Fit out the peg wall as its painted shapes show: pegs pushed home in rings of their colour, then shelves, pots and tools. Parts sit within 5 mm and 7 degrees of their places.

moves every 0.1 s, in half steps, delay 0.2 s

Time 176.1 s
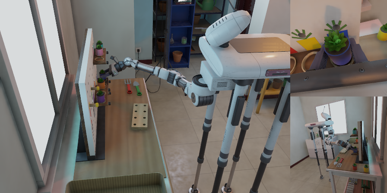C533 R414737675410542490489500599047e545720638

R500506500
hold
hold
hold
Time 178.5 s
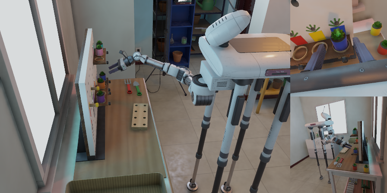C533 R430726679410542490489500599062e562718645

B500479500
B501476500
B501473500
B500470500
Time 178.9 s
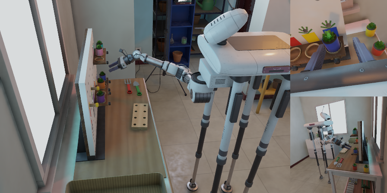C533 R430726687410542490489501599062e561718654

B500467500
B500465499
B500463499
B500461500
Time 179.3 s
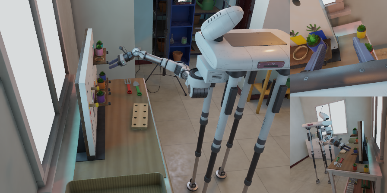C533 R428726701410542490489501599062e560717668

B501459500
B501458500
B501457500
B500456500
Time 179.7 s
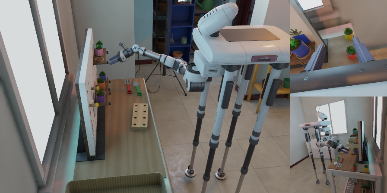C533 R427726718410542490489501599062e558717686

B500456500
B500456500
B501456500
B501456499
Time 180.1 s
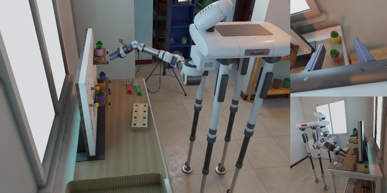C533 R425726738410542490489501599062e556717705

B500456499
B500457500
B500459500
B501461500
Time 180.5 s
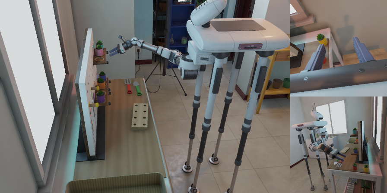C533 R423726757410542490489501599062e555717724

B501463500
B500464500
B500466500
B500469500
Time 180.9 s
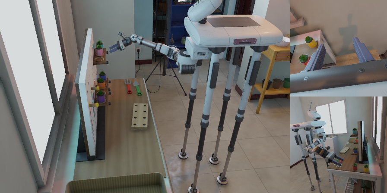C533 R421726774410542490489501599062e553718741

B500473500
B500476500
B501478500
B501481500
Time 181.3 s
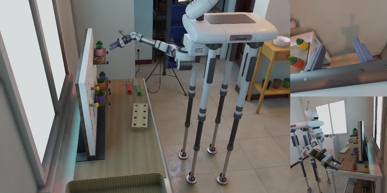C533 R420726787410542490489501599062e552718753

B500485500
B500489500
B500492500
B500495500
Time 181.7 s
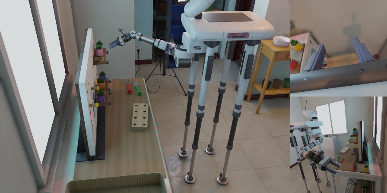C533 R419726795410542490489501599062e551718760

hold
hold
hold
hold
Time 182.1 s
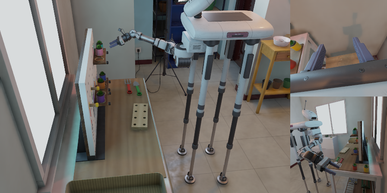C533 R419726796410542490489501599062e551718761

hold
E507501
E529504
E561508
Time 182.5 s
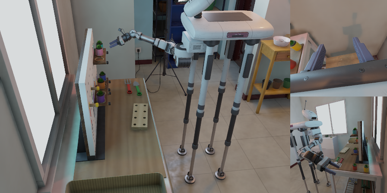C533 R419726796410542490489501599062e551718761

E591511
E606512
E601512
E576509
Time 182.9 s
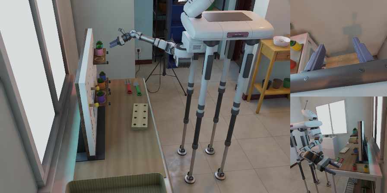C533 R419726796410542490489501599062e551718761

hold
hold
hold
hold
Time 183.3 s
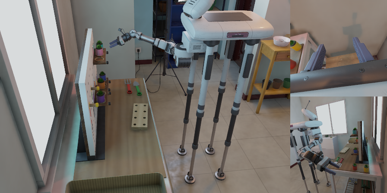C533 R419726796410542490489501599062e551718761

hold
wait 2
R505500489
R513502475
R521508455
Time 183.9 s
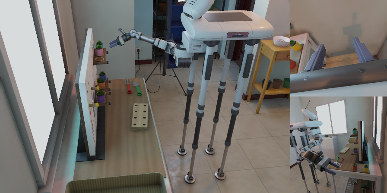C533 R419726796410542490489501599062e552718761

R526514432500500500510
R524524413
R519532402
R513540399
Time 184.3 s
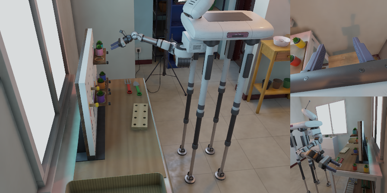C533 R424728784410542490490500599062e563719762

R508544401
R502546403
R498550402
R494550402
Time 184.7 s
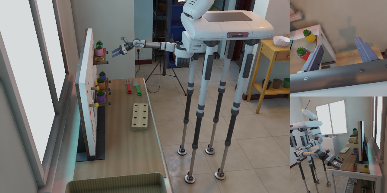C533 R426737762410542490489500599072e569719762

R490550401
R488552404
R487552406
R485546414
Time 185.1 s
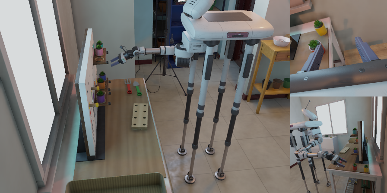C533 R425748741410542490489501599072e566730759

R485538427
R488528449
R491518469
R496508487503500499500
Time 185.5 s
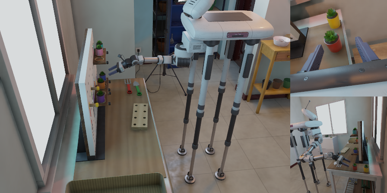C533 R421758723410542490489501599072e560745753

hold
R500500500500500500500
hold
hold
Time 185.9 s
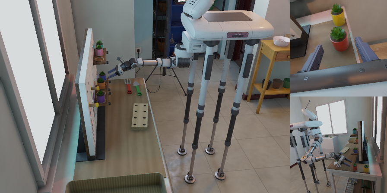C533 R421759721410542490489500599072e559746752

R493506501
R485512499
R471522496
R460530495
R454534494
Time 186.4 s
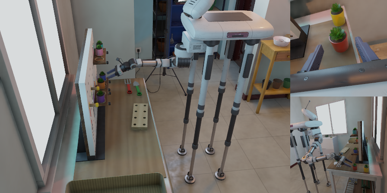C533 R417762720410542490489500599072e556748751

R455532495e461506489
R466524496
R480514499500500500471
R492508498
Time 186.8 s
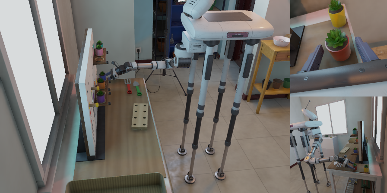C533 R408768719410542490489500599072e548749749

R496504500
hold
hold
hold
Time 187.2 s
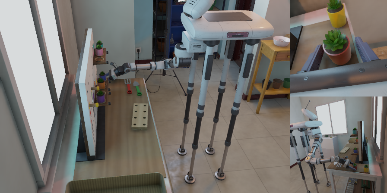C533 R407770719410542490489500599060e546750748

hold
hold
R500500500500500500495
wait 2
R501488498
R504476497500498500500
R512456486500494500500
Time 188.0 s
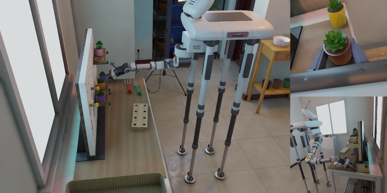C533 R407769719410542490489500599047e546749748

R523440473500492500500
R532426460500490500500e511464523
R538420452499490502500e511460523
R540418448500490500500
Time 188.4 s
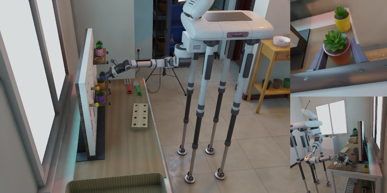C533 R410759715411542486485500599047e548743752

R540420444500490500500
R540424439500488500500
R540428435500488500500
R539434428500486500500e487464512
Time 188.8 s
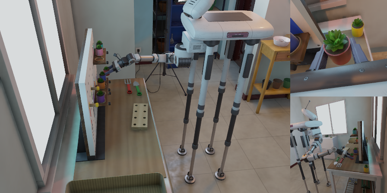C533 R419741703412542479477500597047e549736756

R538440421498486499500e480466508
R534452412500484500500e470474502
R528466404500484500500e456484493
R516484398499484502500e445494485
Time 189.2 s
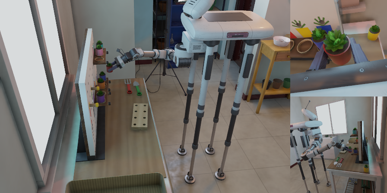C533 R427727687414543470467500595047e544729757

R507496394499482502500e437500479
R497512395500482500500e431506472
R487520397500484500500e426512465
R477526399500484500500e423516457
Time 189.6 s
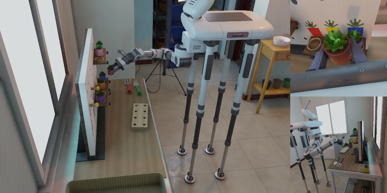C533 R430725664419542460455500590047e531728753

R472530405500486500500e429516455
R469530419500488500500e440512458
R468526434499488502500e453508465
R474520458497490501500
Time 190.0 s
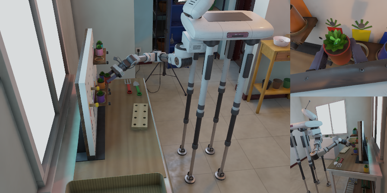C533 R425731643424543451446500584047e515731743

R481512479500494500500
R490504493
hold
hold
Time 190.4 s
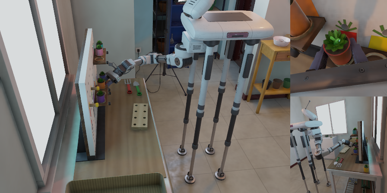C533 R420735635427542446441500581047e510731740

R496508498497500501500
R493518496
R494522499499500502500
R497520501499500502515
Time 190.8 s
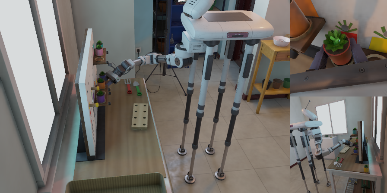C533 R419736635427542446441501580047e510733739

R499514502
R500506500500500500500
hold
hold
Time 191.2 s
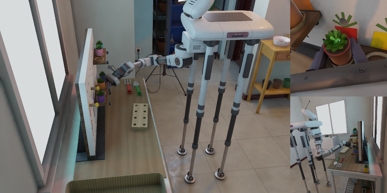C533 R418740634427541446441501580047e511736739

hold
hold
hold
R508494506
R520486514
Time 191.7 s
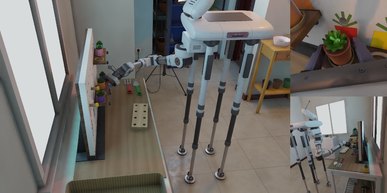C533 R419740635427541446441500580062e511736739

R535472529
R546460541e542472541
R542448564501504498500e551458550
R531440581501508498500e555450550
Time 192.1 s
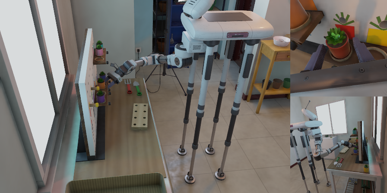C533 R425734640426541446441500581062e517733744

R516440591502514496500
R506446598501520494510
R499454603501524494500
R492464608501528494500e547462526
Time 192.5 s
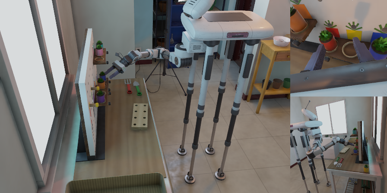C533 R430721660422543454449501586062e529723754

R480482611502530492500e537470519
R467502609502532492500e524486510
R455528601504532493500
R447546590504530493500
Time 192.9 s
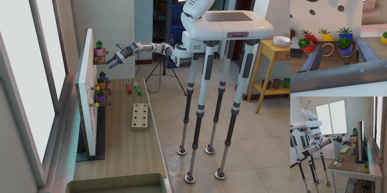C533 R426717683417548472470502595072e537717758

R440560577501528494500
R438568569501526494500
R438576560503522495500
R437578553502520496500e469526482
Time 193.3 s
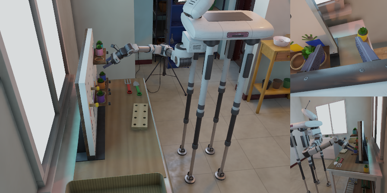C533 R414729701415553491490502599072e535722756

R436580546502520496500
R436580542502520496500
R441574533502518496500
R449566526502514496500
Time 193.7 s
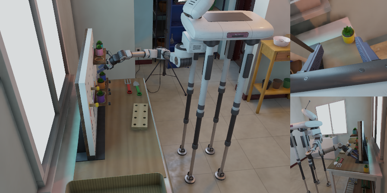C533 R400746712417555504505501600072e527728752

R462546517501512498500
R475528510501508498500
R489512504500504500500
R497504501500502500500
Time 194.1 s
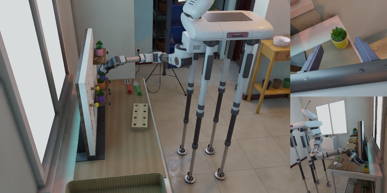C533 R391757717419557512514500599072e521732747

hold
hold
R494506499
R487514500
R474528503
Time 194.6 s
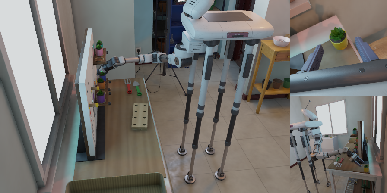C533 R391758717419557512515500599072e520733746

R462536505
R457542505
R459540506e472500479
R470530505e479498485
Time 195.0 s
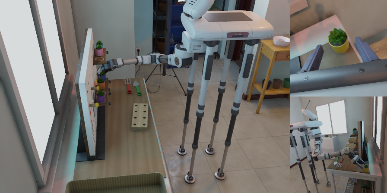C533 R383765718419557512515500599072e515735742

R483518503500500500471e488502489
R490510502
hold
hold
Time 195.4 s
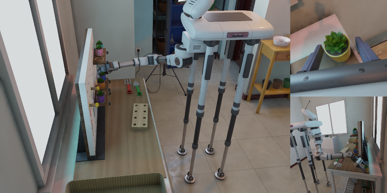C533 R378770719419558512515500599072e511735739

R500500500
hold
hold
R500500500500500500495
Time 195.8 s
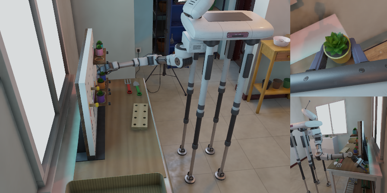C533 R378770719419557512515500599047e511735739

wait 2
R502488501
R505474498500498500500
R522452496500496500500
R540434491500496500500
R556420486500494500500
R565416479500494500500
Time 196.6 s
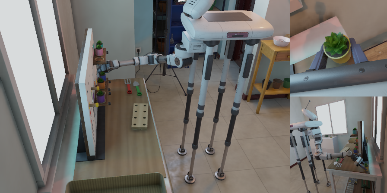C533 R381763718419557511514500599047e515732743

R570416473500494500500e540464536
R571420467500494500500e537462532
R572424460500494500500
R572428456500494500500
